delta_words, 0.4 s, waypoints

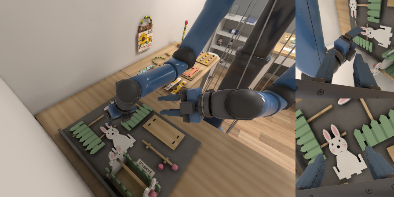R -98 495 369, -25 94 24, 85 9 52, 78. L 72 346 319, -77 50 40, 19 78 -60, 36. Base. Camera 1438, 4 70 71, 100 -5 0

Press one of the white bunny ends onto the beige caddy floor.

R down 59 L down 59 B500500500
